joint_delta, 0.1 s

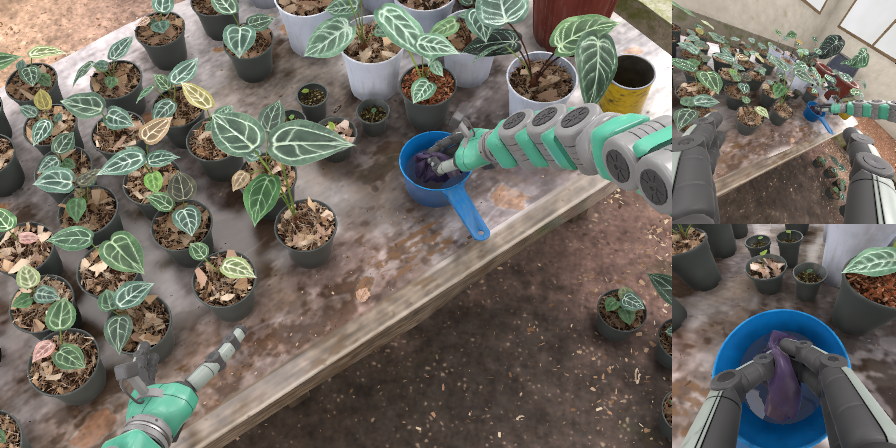R joints -2 28 0 12 71 8 -2, 943 -48 90, 60 41 -69, 57 -82 0, 0, tips 0 -8 146, 12 3 147, -12 5 146. L joints 38 12 26 26 35 17 -12, 601 488 370, 79 -48 -39, -33 -86 39, 126, tips 0 75 145, 12 -74 147, -12 -74 147. Camera 89 400 1355, 52 -14 -84, -36 -93 -7

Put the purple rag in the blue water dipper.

R500500500500500500500530t500479500i500520500m500522501
